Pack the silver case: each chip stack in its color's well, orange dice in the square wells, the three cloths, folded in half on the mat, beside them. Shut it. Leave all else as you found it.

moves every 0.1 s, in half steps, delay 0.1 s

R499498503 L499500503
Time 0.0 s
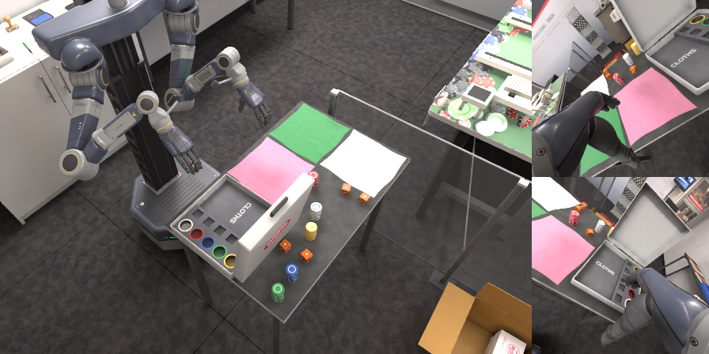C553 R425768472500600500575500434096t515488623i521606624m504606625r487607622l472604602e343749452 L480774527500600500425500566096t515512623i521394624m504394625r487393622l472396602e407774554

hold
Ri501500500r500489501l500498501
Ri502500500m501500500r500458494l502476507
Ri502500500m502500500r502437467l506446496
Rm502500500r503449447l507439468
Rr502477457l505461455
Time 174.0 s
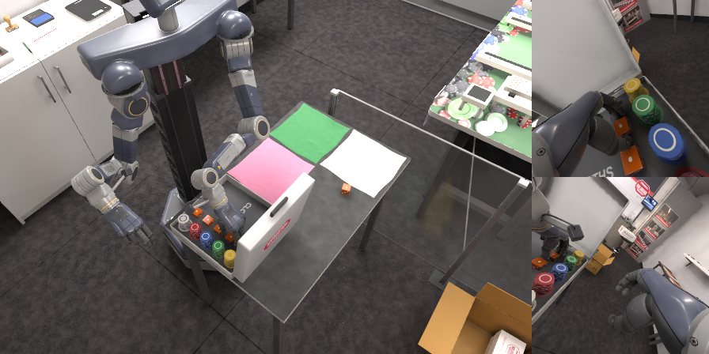C553 R399772397520597483573474437045t515516625i524577626m507577626r490540566l479539559e364783473 L462806415496599490422503562041t515481625i524425626m506426625r490460564l478461558e482768506

Lr500500502
L500496504r500500502l500500501
L503478505
L506456508500502500500
L521440523499508498500
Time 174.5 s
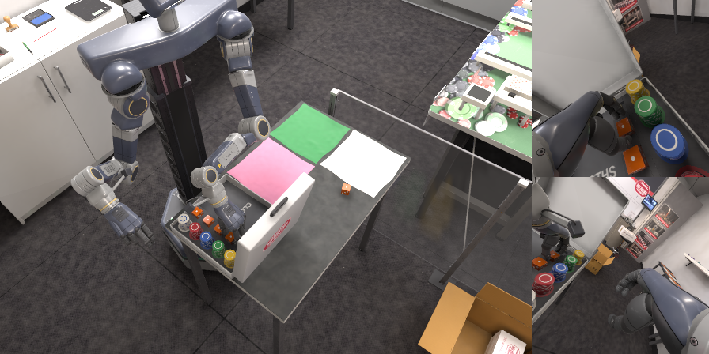C553 R399772397520597483573474437045t515516625i524577626m507577626r490540566l479539559e364783473 L462803416496599490422503563040t515481625i524425626m506426625r490460566l478461560e483767505

L539438541499516498500t500501500e543510527
L557458558501524497500e554524553
L569480568500530496500e552536575
L571492572500532496500
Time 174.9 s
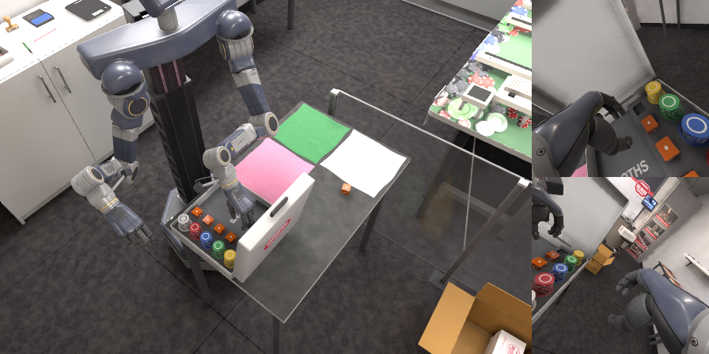C553 R399772397520597483573474437045t515516625i524577626m507577626r490540566l479539559e364783474 L472792426496599491432504573041t515481625i524425626m506426625r490460566l478461560e491770512

L571496572500534496500i500499500m500499501
L571498572500534496500
L571498572501532493500t500501500m500499500
L572496571501532493500
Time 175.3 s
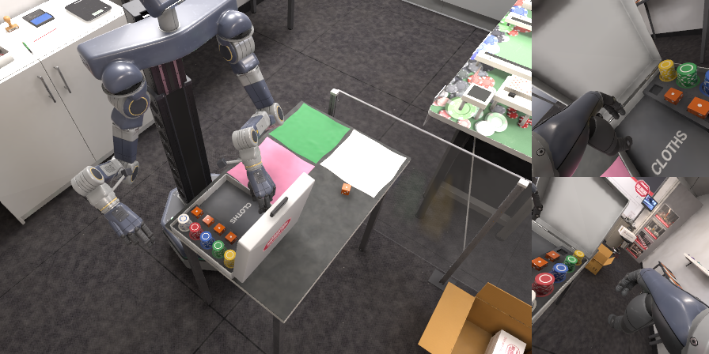C553 R399772397520597483573474437045t515516625i524577626m507577626r490540566l479539559e364783474 L488792442498600491453507588042t515481625i524425626m506425626r490460566l478461560e497779533

L572496571500534496500e492518576
L572498571500534496500
L576498569500532496500t500501500i500499500m500499500
L580500560500532496500
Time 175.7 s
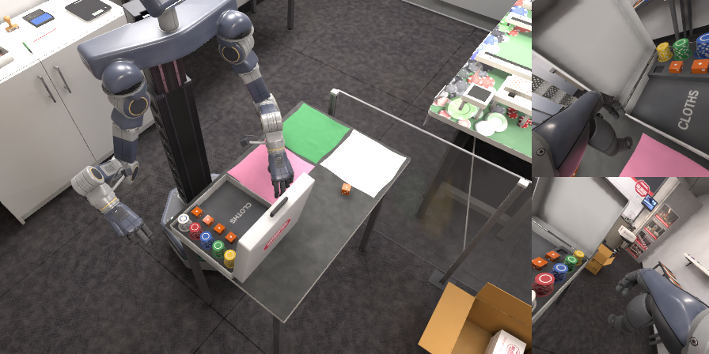C553 R399772397520597483573474437045t515516625i524577626m507577626r490540566l479539559e364783473 L504791457499600491477509597043t515482625i524425626m506424625r490460566l478461560e494784551

L586502550500532496500
L593504537500530496500
L599506526499526498500t500501500i500499500m500499500
L600508516498524501500
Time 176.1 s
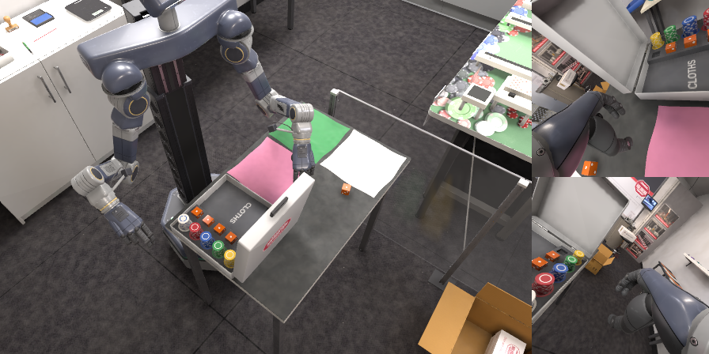C553 R399772397520597483573474437045t515516625i524577626m507577626r490540566l479539559e364783473 L524792467500600490500510600044t515483625i524424626m506424625r490460566l478461560e497783557

L599508510498524501500t500501500
L598508506497524499500
L597508504496522500500t500501500i500499500m500499500e567452490
L597510504496522500500
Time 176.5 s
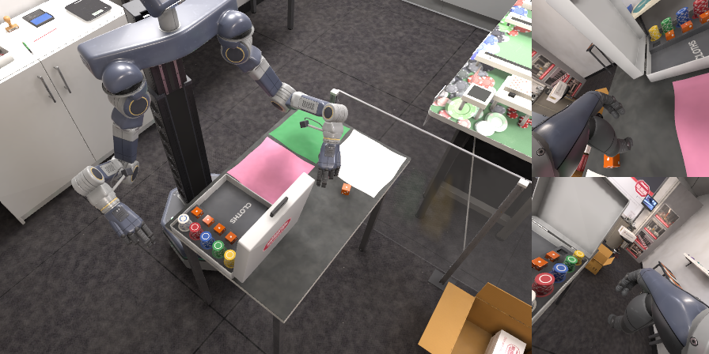C553 R399772397520597483573474437045t515516625i524577626m507577626r490540566l479539559e364783473 L546794469497599489519511598046t515484625i524423626m506423625r490460566l478461560e511776556

L598512506497522499500
L584518506497518499500
L565524505497514499500
L535528502499508498500
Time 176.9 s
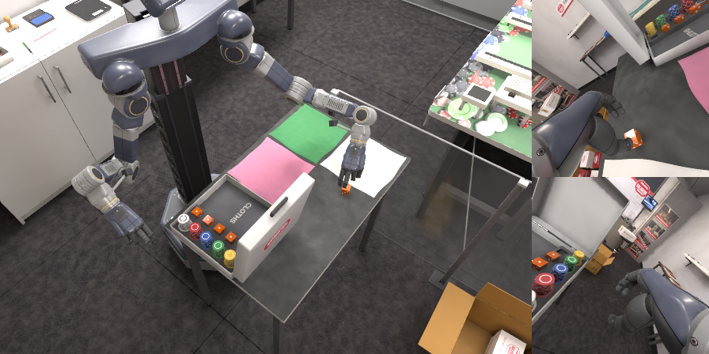C553 R399772397519597483573474437045t515516625i524577626m507577626r490540566l479539559e364783474 L566798470495599487533514593047t515484625i524422626m506422625r490460566l478461560e524764551

L510528502
L499520503
hold
hold
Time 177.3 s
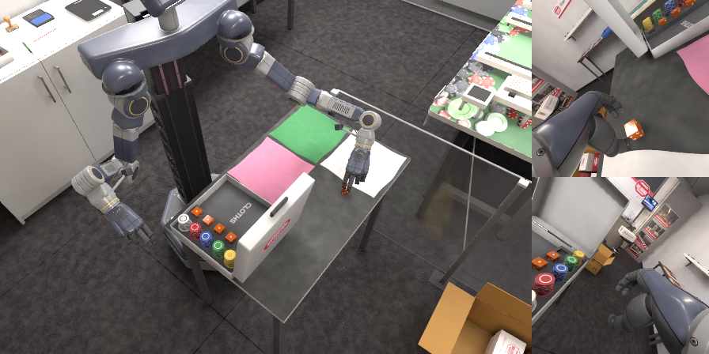C553 R399772397520597483573474437045t515516625i524577626m507577626r490540566l479539559e364783474 L569802470495599487535514592047t515484625i524422626m506422625r490460566l478461560e526761548

hold
hold
hold
L496498502
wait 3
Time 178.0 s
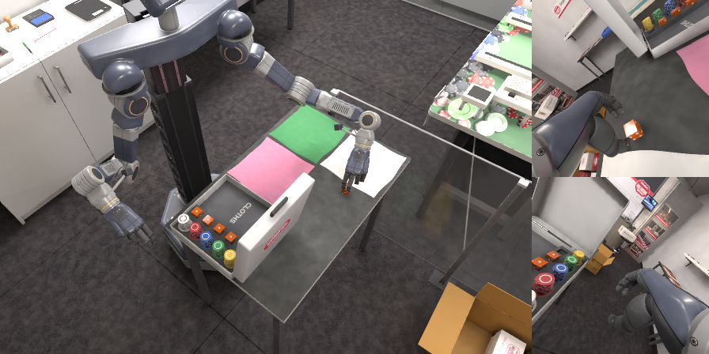C553 R399772397519597483573474437045t515516625i524577626m507577626r490540566l479539559e364783474 L569802470495599487535514593047t515484625i524422626m506422625r490460566l478461560e526761548

L496510500m500501500
L494520501
L494524501
L496524502
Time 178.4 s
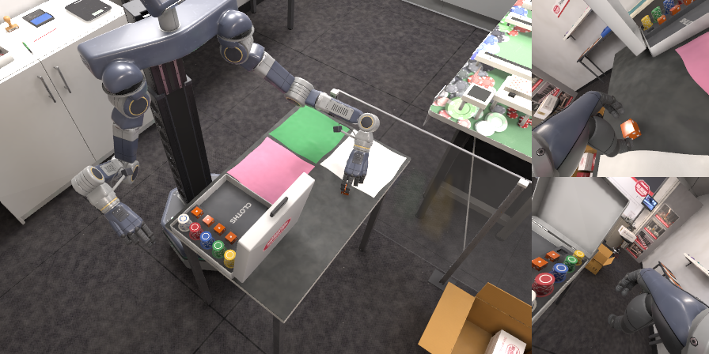C553 R399772397519597483573474437045t515516625i524577626m507577626r490540566l479539559e364783474 L568805470495599487535514593047t515484625i524422626m506423625r490460566l478461560e525762548

L498520501
L498514501
L498508501
hold
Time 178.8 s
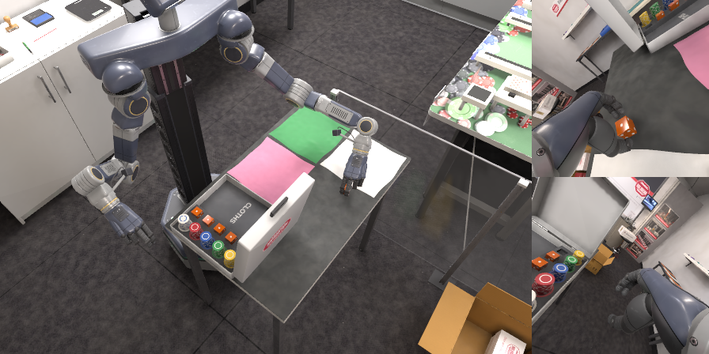C553 R399772397519597483573474437045t515516625i524577626m507577626r490540566l479539559e364783474 L568810470495599487535514593047t515484625i524422626m506423625r490460566l478461560e524763548

hold
Lt500495500i500505500m500504500
Li500506500m500505500
Lt500495500i500506500m500505500
Lt500495500i500506500m500505500
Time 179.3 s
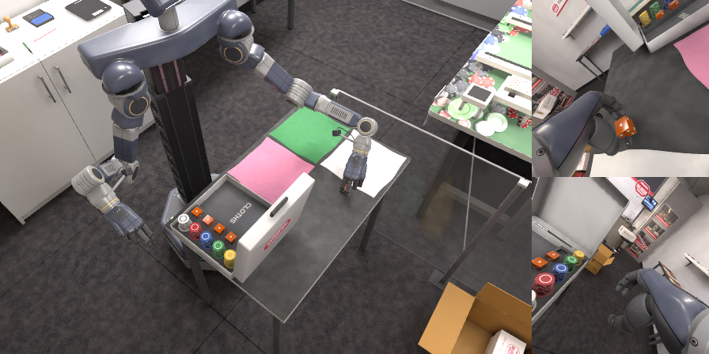C553 R399772397519597483573474437045t515516625i524577626m507577626r490540566l479539559e364783474 L568810469495599487535514593039t515480625i524427626m506427625r490460566l478461560e524763548

Lt500495500i500506500m500505500
Lt500495500i500506500m500505500
Lt500495500i500506500m500505500
Lt500499500i500501500m500505500
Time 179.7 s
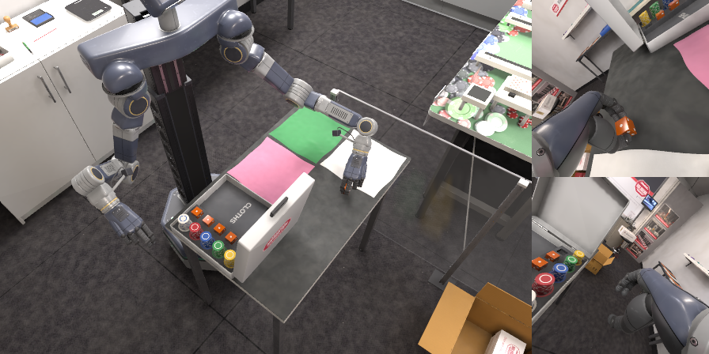C553 R399772397519597483573474437045t515516625i524577626m507577626r490540566l479539559e364783474 L568810469495599487535514593028t515476625i524433626m506432626r490460566l478461560e524763548

Lt501494499i499503499m500502499
Lt501488497i499506498m500503498r500500497l501499498
Lt501483495i499508497m500505497
Li499508498m500506498r500500497l501499497
Li499509498m500507498r500500497
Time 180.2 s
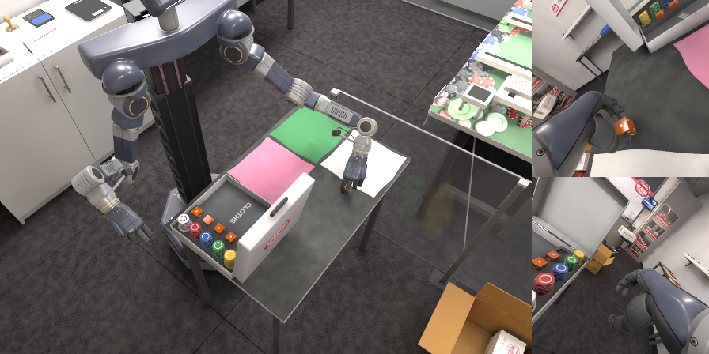C553 R399772397519597483573474437045t515516625i524577626m507577626r490540566l479539559e364783474 L568810469495599487535514593026t515474625i524434625m506433625r490460564l479460558e524763548

Lt502485496l500500498
Lr500500497l500500498
L499494503
L497478504r500499497l500499498
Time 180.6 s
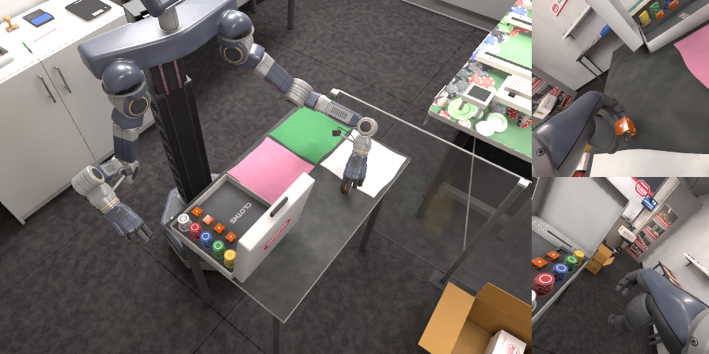C553 R399772397519597483573474437045t515516625i524577626m507577626r490540566l479539559e364783474 L568810469495599487535514593026t515474624i524434626m507433625r490460561l479460555e524763548

L495458503
L484436504r500499497l500499498
L468426503500502500500e503500519
L440444502500504500500r500499498l500499498e491514522
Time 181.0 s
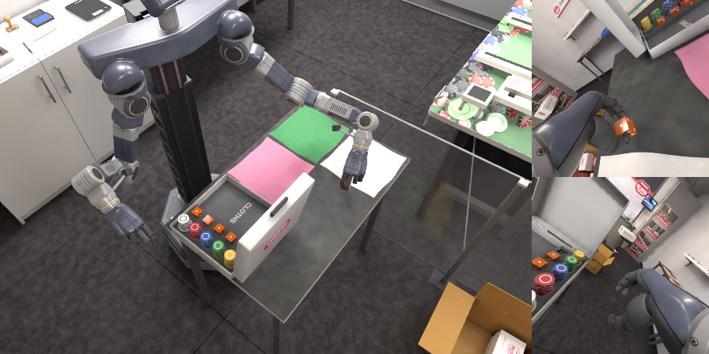C553 R399772397519597483573474437045t515516625i524577626m507577626r490540566l479539559e364783474 L567801470495599487535514593025t515474624i524434626m507433625r490459558l478459553e524763549

L418470497
L408486496499504503500
L406494497501506502500
L406498497500506500500
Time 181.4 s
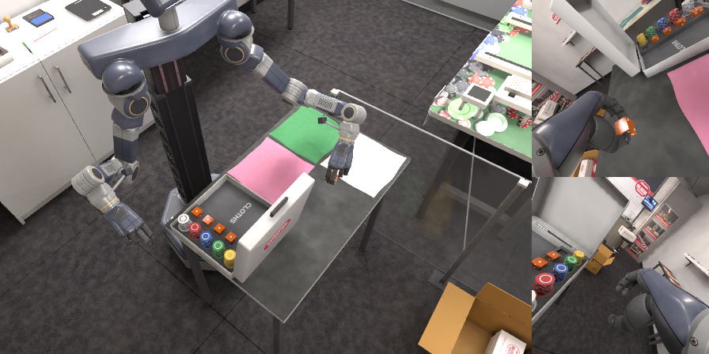C553 R399772397519597483573474437045t515516625i524577626m507577626r490540566l479539559e364783473 L550793469495599487538514592025t515474624i524434626m507433625r490458556l478458551e519769554

L406496497
L406496497501504502500
L407496494501506502500
L408498487500506500500e471516501
